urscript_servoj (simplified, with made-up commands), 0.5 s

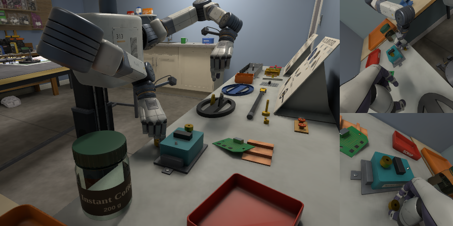R joints 95 40 -121 141 49 -100 145, 378 -190 22, -1 0 -100, 77 -64 -1, 11, tips 15 29 124, 15 65 125, 7 45 63, -10 43 56, -22 41 51. L joints 126 47 -127 110 -40 48 127, 463 125 179, 0 0 -100, 0 100 0, 20, tips 15 -22 124, 15 -71 126, 6 -44 74, -10 -40 66, -22 -39 60. Torso joints 728. Camera 708 -724 354, -44 82 -35, 88 47 -1
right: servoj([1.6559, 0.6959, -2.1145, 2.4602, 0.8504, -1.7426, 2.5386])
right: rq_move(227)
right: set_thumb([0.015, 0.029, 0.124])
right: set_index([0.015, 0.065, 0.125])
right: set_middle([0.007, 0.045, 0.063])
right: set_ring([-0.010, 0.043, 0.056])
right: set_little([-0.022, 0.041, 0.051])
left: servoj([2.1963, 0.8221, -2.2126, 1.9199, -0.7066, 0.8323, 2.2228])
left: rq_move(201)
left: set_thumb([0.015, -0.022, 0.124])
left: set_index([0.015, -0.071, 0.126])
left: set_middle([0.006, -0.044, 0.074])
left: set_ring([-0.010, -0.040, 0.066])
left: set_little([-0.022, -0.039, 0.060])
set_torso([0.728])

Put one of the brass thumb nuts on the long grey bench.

right: servoj([1.6546, 0.6965, -2.1155, 2.4603, 0.8490, -1.7423, 2.5386])
right: rq_move(216)
right: set_thumb([0.015, 0.026, 0.124])
right: set_index([0.015, 0.069, 0.125])
right: set_ring([-0.011, 0.042, 0.056])
right: set_little([-0.021, 0.041, 0.052])
left: rq_move(202)
left: set_index([0.015, -0.072, 0.126])
left: set_middle([0.006, -0.044, 0.075])
left: set_ring([-0.010, -0.040, 0.067])
left: set_little([-0.021, -0.039, 0.060])
